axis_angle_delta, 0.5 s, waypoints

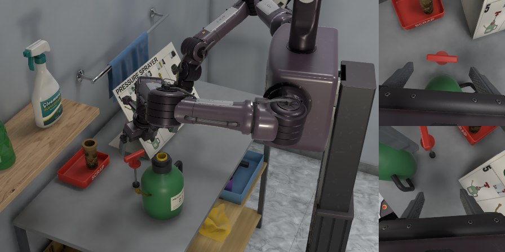R 474 -198 977, 29 27 -92, 69 -73 0, 70. L 549 -51 984, 25 -20 -95, -64 -77 -1, 110. Base. Camera 77 1443 2220, 16 -79 -60, -98 -20 1

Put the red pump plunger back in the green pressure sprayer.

right rotation: -0.21 0.52 -0.83 0.1
left position: 0.4 -0.3 -1.3; rotation: -0.75 -0.11 0.65 0.8
